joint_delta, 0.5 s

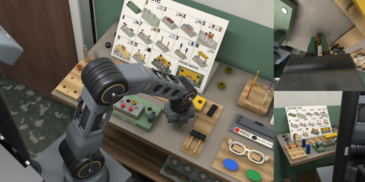R joints 18 12 122 0 46 104, 412 -111 31, 0 0 -100, 85 -53 0, 15. Torso joints 360. Base. Camera -248 -487 1152, 47 41 -78, 67 -74 1

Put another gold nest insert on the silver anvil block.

R482450494500557489485 B500500500
